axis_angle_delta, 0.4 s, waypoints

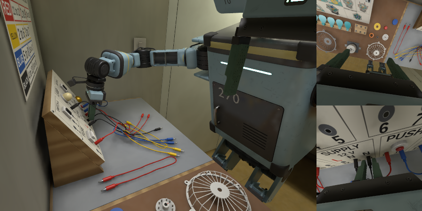R 545 -363 90, 20 0 -98, 1 -100 0, 17. L 398 220 370, 0 0 -100, 0 -100 0, 110. Base. Camera 621 319 441, -47 -79 -41, -87 48 7

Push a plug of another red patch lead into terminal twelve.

right position: -0.6 0.2 2.5; rotation: 0.03 -1.00 0.04 0.3
left position: 0.0 0.0 0.0
base: 0.0 0.0 0.0
